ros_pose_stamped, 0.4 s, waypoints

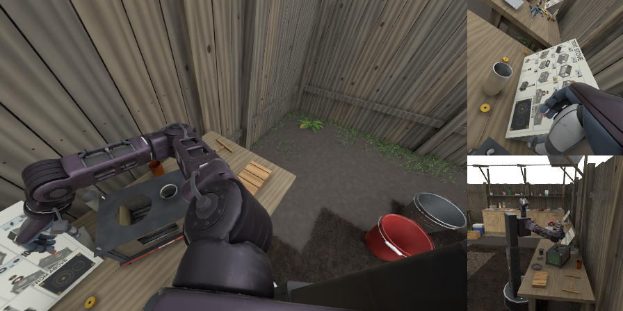R 487 -164 952, 0 0 -100, 84 55 -1, 38, tips 13 14 105, 18 65 105, 3 65 105, -10 65 102, -23 67 92. Base. Head -85 46. Camera 57 -86 1373, 6 -69 -72, -100 -9 0
pose: {position: {x: 0.4870, y: -0.1638, z: 0.9516}, orientation: {x: -0.476, y: -0.879, z: 0.003, w: 0.001}}
gripper: {position: 0.0380}
thumb: {thumb_x: 0.0125, thumb_y: 0.0140, thumb_z: 0.1046}
index: {index_x: 0.0177, index_y: 0.0646, index_z: 0.1054}
middle: {middle_x: 0.0034, middle_y: 0.0646, middle_z: 0.1051}
ring: {ring_x: -0.0103, ring_y: 0.0653, ring_z: 0.1021}
little: {little_x: -0.0229, little_y: 0.0671, little_z: 0.0919}
base: {forward: 0.0000, left: 0.0000, turn_left: 0.000}
head: {pan: -1.484, tilt: 0.801}

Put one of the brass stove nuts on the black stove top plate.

pose: {position: {x: 0.4878, y: -0.1633, z: 0.9515}, orientation: {x: -0.476, y: -0.879, z: 0.004, w: 0.001}}
thumb: {thumb_x: 0.0127, thumb_y: 0.0141, thumb_z: 0.1050}
index: {index_x: 0.0177, index_y: 0.0650, index_z: 0.1054}
middle: {middle_x: 0.0037, middle_y: 0.0642, middle_z: 0.1052}
ring: {ring_x: -0.0104, ring_y: 0.0657, ring_z: 0.1020}
little: {little_x: -0.0228, little_y: 0.0669, little_z: 0.0919}
base: {forward: 0.0489, left: 0.0954, turn_left: -0.001}
